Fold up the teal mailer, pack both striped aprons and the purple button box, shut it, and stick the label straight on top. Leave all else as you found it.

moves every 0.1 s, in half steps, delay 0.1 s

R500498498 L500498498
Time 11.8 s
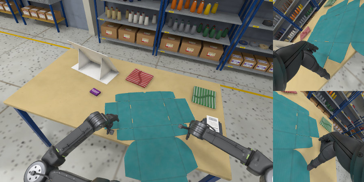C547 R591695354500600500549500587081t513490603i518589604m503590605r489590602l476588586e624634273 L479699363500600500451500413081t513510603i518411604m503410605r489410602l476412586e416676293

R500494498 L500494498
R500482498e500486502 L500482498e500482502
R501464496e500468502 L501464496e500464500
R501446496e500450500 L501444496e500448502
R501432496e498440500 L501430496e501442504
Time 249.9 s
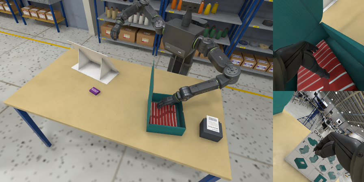C547 R470657546487595471462469413000t509535604i518540605m503542606r489542602l477544592e531614636 L568715415497600500599503488081t512509604i518412605m504412605r489412602l477416588e659642423

L502390502
L502374502
L502402502
Re500500500 L502440500e508476502
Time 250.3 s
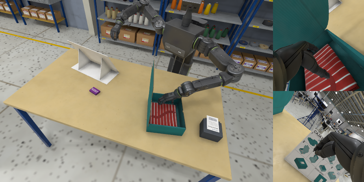C547 R471657546487595471462469413000t509535604i518540605m503542606r489542602l477544592e531614636 L568700416497600500599503489081t512509603i518412605m504412605r489412602l477416588e663636424

hold
hold
hold
hold
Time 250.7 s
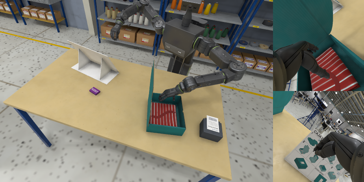C547 R470657546487595471462469413000t509535604i518540605m503542606r489542602l477544592e531614636 L568695415497600500599503488081t512509603i518412605m504412605r489412602l477416588e663635424

hold
R502490500e498490500 L502490502e498492500
R502474500e498476500 L502474500e498476500
R502456500e498458500 L502456500e500458500
R502438502e500446500 L502438500e500444500
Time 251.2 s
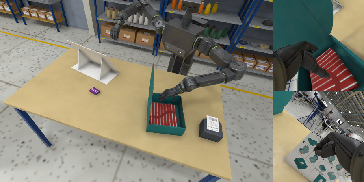C547 R470655546487595471462469413000t509535604i518540605m503542606r489542602l477544592e531611636 L567693416497600500599503488081t512509603i518412605m504412605r489412602l477415587e663632424

R503428503t500503499e500440500 L502428500e500438500
R502428502e500438500 L502428502e500436500
R502434500e498438500 L502434502e500438500
R502436500e498436500 L502436500e500438500
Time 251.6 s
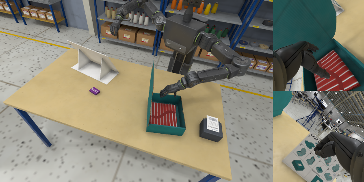C547 R470645546487595471462469413000t509535604i518540605m503543606r489542602l477544592e531602636 L568682416497600500599503488081t512509603i518412605m504412605r489412602l477415587e663622424

R502438500e498436500 L502438500e498438500
R504446501e498436500 L502446500e498438500
R504460501e498450500 L504462501e496452499
hold
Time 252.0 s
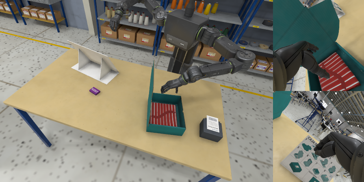C547 R470636546487595471462469413000t509535604i518540605m503543606r489542602l477544592e531593636 L567673415497600500599503488081t512509603i518412605m504412605r489412602l477415587e663613424

hold
hold
hold
R502498502 L513468513500514500500t500501500i500499500m500499500r500498500l500498499
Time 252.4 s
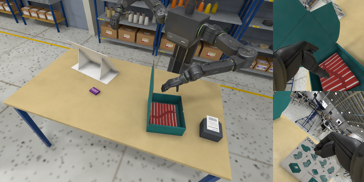C547 R471634546487595471462469413000t509535604i518540605m503543606r489542602l477544592e531591636 L568672415497600500599503488081t512509603i518412605m504412605r489412602l477415587e663612424

L527442524500528500500t500506497i500494497m500494497r500493497l500495497
L539418535500540500500t500507497i500491496m500492497r500492497
L545408539500546500500t500506497i500491496m500494497
L546406541500548500500l500497498
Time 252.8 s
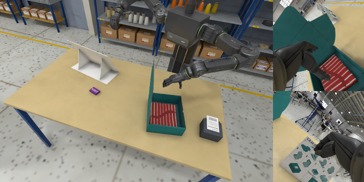C547 R471634546487595471462469413000t509535604i518540605m503543606r489542602l477544592e531591636 L572662419497600500596503472081t512515601i518407603m503405603r489405599l477410584e667610425

L546406541502550500500l500497498
L547406539502550498500l500497498
L543410538502546498500
L532432530500534498500
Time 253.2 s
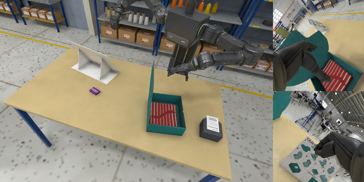C547 R470634546487595471462469413000t509535604i518540605m503543606r489542602l477544592e531591636 L579648425497600501586503449081t512517600i518405602m503404602r489404599l477407582e671608427

Rm500498499 L520458519
L510480508500510500500
hold
hold
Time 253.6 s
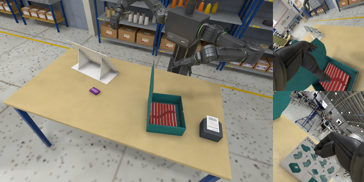C547 R470634546487595471462469413000t509535604i518540605m503543606r489542602l477544592e531591636 L581643427498600501581503442081t512517600i518405602m503404602r489404599l477407582e671607427

hold
hold
B498494500
B494482500
B490469501
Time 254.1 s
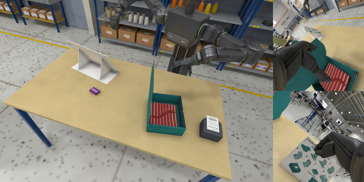C547 R470634547487595472462469413000t509535604i518540605m503543606r489542602l477544592e529591639 L581643428497600502581503441081t512517600i518405602m503404602r489404599l477407582e670607430

B486458501
B483449501
B481442501
B480439502
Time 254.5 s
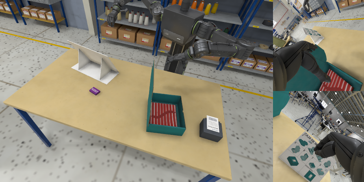C547 R459634567488595471462469413000t509535604i518540605m503543606r489542602l477544592e519591657 L570643449498600501581503442081t512517600i518405602m503404602r489404599l477407582e660607448

B480438502
B481441502
B482447501
B485455501
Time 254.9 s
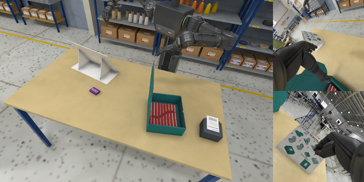C547 R448634587488595471463469413000t509535604i518540605m503543606r489542602l477544592e506591679 L559643469498600501581503442081t512517600i518405602m503404602r489404599l477407582e649607471

B488465501
L507502495502500500500 B493477501
B497490500
B504495500
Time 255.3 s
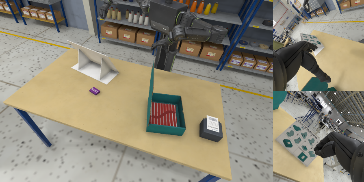C547 R441634599488595471463469413000t509535604i518540605m503543606r489542602l477544592e501591688 L553643482498600501582502442081t512517600i518405602m503404602r489404599l477407582e644607481

B512493500
B521486500
B529480500
B537475500
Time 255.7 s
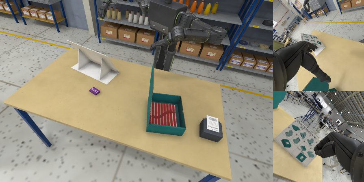C547 R437633596487595471463469413000t509535604i518540605m503543606r489542602l477544592e492591686 L548643479497600502582504442081t512517600i518405602m503404602r489404599l477407582e634607479

B544470500
L498500498 B550466500
B554463500
B557462500
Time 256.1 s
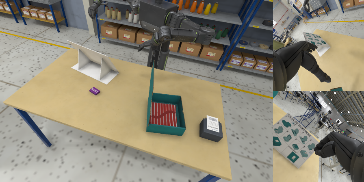C547 R413634592488595471463469413000t509535604i518540605m503543606r489542602l477544592e469591681 L525643474498600502582503442081t512517600i518405602m503404602r489404599l477407582e611607473

B558460500
B559460500
B558460500
B556462500
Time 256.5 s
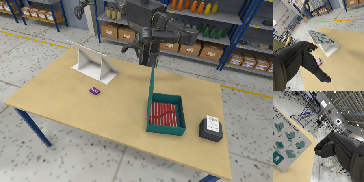C547 R384634585488595471463469413000t509535604i518540605m503543606r489542602l477544592e440591675 L496643468498600502582503442081t512517600i518405602m503404602r489404599l477407582e583607467

B552465500
B546469500
B540473500
B533477500
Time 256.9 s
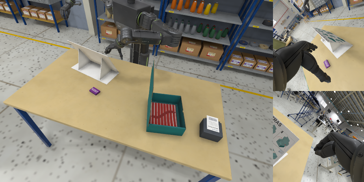C547 R357634579488595471463469413000t509535604i518540605m503543606r489542602l477544592e418591670 L469643461498600502582503442081t512517600i518405602m503404602r489404599l477407582e560607462

B525483500
B516489500
hold
hold
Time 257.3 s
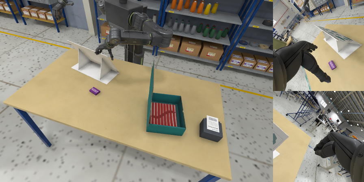C547 R348634577488595471463469413000t509535604i518540605m503543606r489542602l477544592e409591668 L460643460498600502582503442081t512517600i518405602m503404602r489404599l477407582e551607460

hold
hold
hold
hold
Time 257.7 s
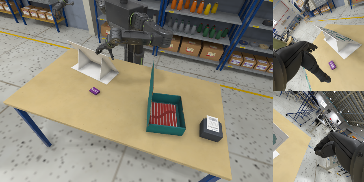C547 R350634577487595471463469413000t509535604i518540605m503543606r489542602l477544592e408591667 L462643460497600502582503442081t512517600i518405602m503404602r489404599l477407582e551607460

hold
hold
hold
hold
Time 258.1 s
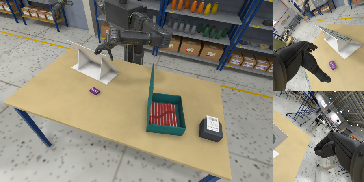C547 R349634577488595471463469413000t509535604i518540605m503543606r489542602l477544592e409591667 L461643460498600502582503442081t512517600i518405602m503404602r489404599l477407582e551607460

hold
hold
hold
hold
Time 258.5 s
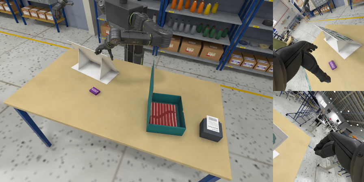C547 R349634577488595471463469413000t509535604i518540605m503543606r489542602l477544592e408591667 L461643460498600502582503442081t512517600i518405602m503404602r489404599l477407582e551607460

L469524503
L435552506
L406576508
L397588510
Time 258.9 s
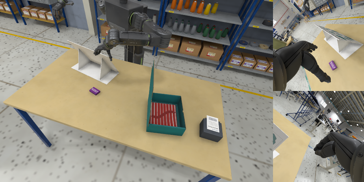C547 R350634577488595471463469413000t509535604i518540605m503543606r489542602l477544592e408591667 L456647460498600502581503442081t512517600i518405602m503404602r489404599l477407582e544608457

L404598509
L418606509498502502500e416532483
L437616509e425540489
L454626506e436546494
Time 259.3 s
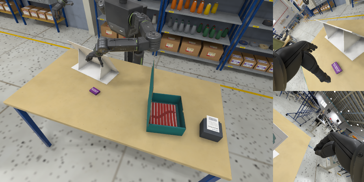C547 R349634577488595471463469413000t509535604i518540605m503543606r489542602l477544592e409591668 L440664461499600502581502441081t512517600i518405602m503404602r489404599l477407582e531612454

L464634504e447554499
L473640502e454560502
L479644503e454568506
L483638502e457568509
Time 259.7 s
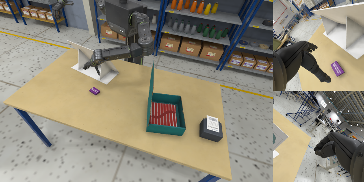C547 R349634577488595471463469413000t509535604i518540605m503543606r489542602l477544592e409591668 L435682461499600502581502441081t512517600i518405602m503404602r489404599l477407582e523621454

L489602504
hold
L500524502
hold
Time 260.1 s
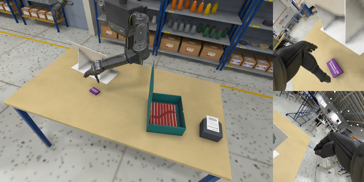C547 R349634577488595471463469413000t509535604i518540605m503543606r489542602l477544592e409591668 L433698462498600501581502441081t512517600i518405602m503404602r489404599l477407582e519627455

hold
hold
L501540496t500498501i500502500m500501501r500501500l500501501
L501578494
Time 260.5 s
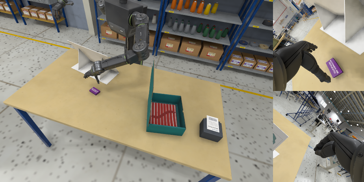C547 R349634577488595471463469413000t509535604i518540605m503543606r489542602l477544592e409591668 L433698462498600501581502441081t512517600i518405602m503404602r489404599l477407582e519628455

L501606494
L501610494e469564522
L503596497i500497498e471556520
L502580498e475546519
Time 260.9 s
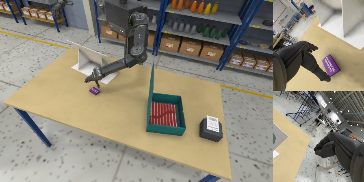C547 R349634577488595471463469413000t509535604i518540605m503543606r489542602l477544592e409591668 L432713460498600502581502441081t512515601i518410604m503405603r489405599l477408583e514638458

L504568499e478542518
L502558500
L502542500
L502524500
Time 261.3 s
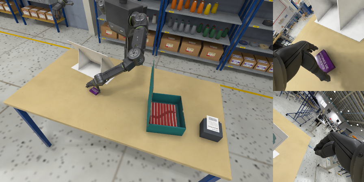C547 R349634577488595471463469413000t509535604i518540605m503543606r489542602l477544592e409591668 L433724460498600502581502441081t512515601i517410604m503405603r489405599l477408583e511643461

hold
L504502501500500500500
hold
hold
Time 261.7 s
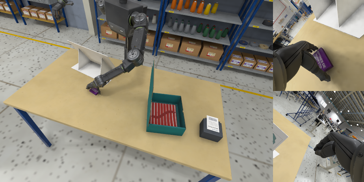C547 R349634577488595471463469413000t509535604i518540605m503543606r489542602l477544592e409591668 L433726460498600501581502441081t512515601i517410604m503405603r489405599l477408583e511644461

Lt500497501i500504501m500503501r500502501l500506504
Lt500495503i500506502m500505503r500504503l500507505
Li500505501m500505502r500504503
Lt500496502i500502500m500505501r500505502
Lt500496501i500500499m500505500r500507500
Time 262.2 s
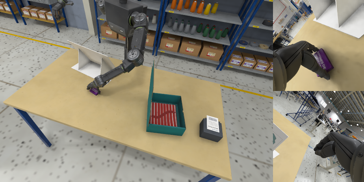C547 R349634577488595471463469413000t509535604i518540605m503543606r489542602l477544592e409591668 L433726460498600501581502441081t513510603i517420607m504412605r489411602l477415587e511644461

Li501498499m500506500
Lt500499500i501493498m500506500r500504500
Lm500506500r500505500
Lm500506500r500506500l500497498
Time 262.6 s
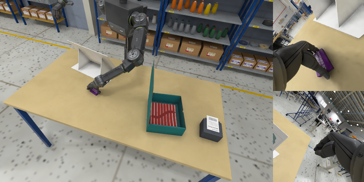C547 R349634577488595471463469413000t509535604i518540605m503543606r489542602l477544592e409591668 L433726460498600501581502441079t513509603i518417606m504418605r489417602l477415587e511644461

Lm500505501r500505500
Lm500505500r500505500
Lt500494502i499500500m500501500r500502500l500497498
Lt500485503i500505501m500502500l500498499
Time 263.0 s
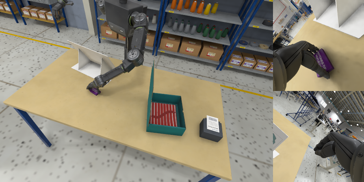C547 R349634577488595471463469413000t509535604i518540605m503543606r489542602l477544592e409591668 L433726460498600501581502441078t513509604i518415606m504422605r489422602l477411585e511644461

Lt500477504i500509502m500504500r500502500
Li500508502m500507500r500504500l500501500
Lt499480502i500508501m500511499r501506501l500502501
hold
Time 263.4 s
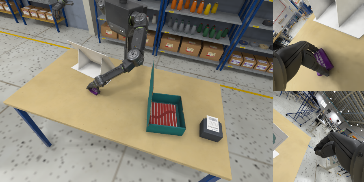C547 R349634577488595471463469413000t509535604i518540605m503543606r489542602l477544592e409591668 L433726460498600501581502441071t513504605i518419607m503421605r489421602l477411585e511644461

Lt498481502l500499499
hold
Li500506501r500505500
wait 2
L502498500
L502490500
L502476500
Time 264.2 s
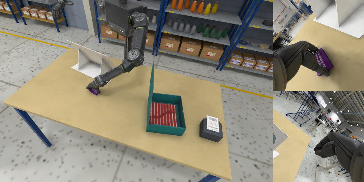C547 R349634577488595471463469413000t509535604i518540605m503543606r489542602l477544592e409591668 L433726460498600501581502441071t513504605i518420607m503421605r489421602l477410584e511644461

L504450501
L506422499
L508392500t497481502m501509500e533434472
L512370501e539420472
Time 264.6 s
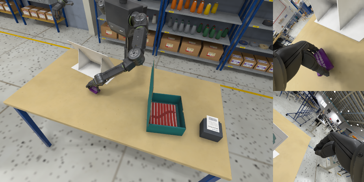C547 R349634577488595471463469413000t509535604i518540605m503543606r489542602l477544592e409591668 L433716460498600501581502441071t513504605i518420607m503421605r489421602l477410584e515638458

L516354500e545412473
L518346500
L518342500
L518342502
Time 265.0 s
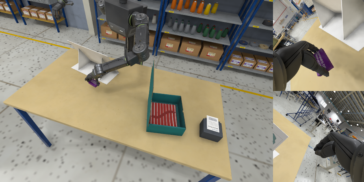C547 R349634577488595471463469413000t509535604i518540605m503543606r489542602l477544592e409591668 L435697460498600501581502441071t512504605i518420607m504421605r489421602l477410584e522625455

L520344500e540430495
L524346501e540430496
L539352500
L553362501
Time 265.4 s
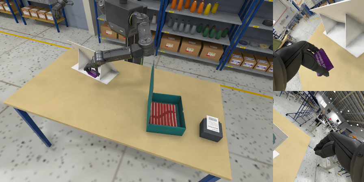C547 R349634577488595471463469413000t509535604i518540605m503543606r489542602l477544592e409592668 L437673460498600501581502441071t512504605i518420607m504421605r489421602l477410584e529614454

L576372500
L595384498
L611394498
L615404499t498482502i499506501r501506500e601476533
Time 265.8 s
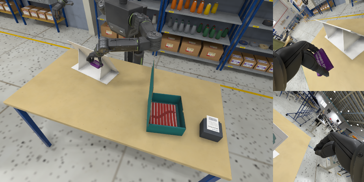C547 R349634577488595471463469413000t509535604i518540605m503543606r489542602l477544592e409592668 L448654460497600501581503441071t512504605i518420607m504421605r489421602l477410584e542609457

L588432499
L555460500
L524484501
hold
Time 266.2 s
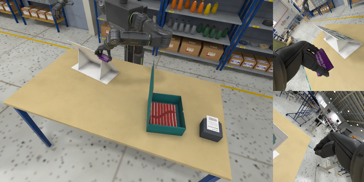C547 R349634577488595471463469413000t509535604i518540605m503543606r489542602l477544592e408591667 L462643460497600501581503441071t512504605i517420607m504421605r490421602l477410584e551607460

hold
hold
hold
hold
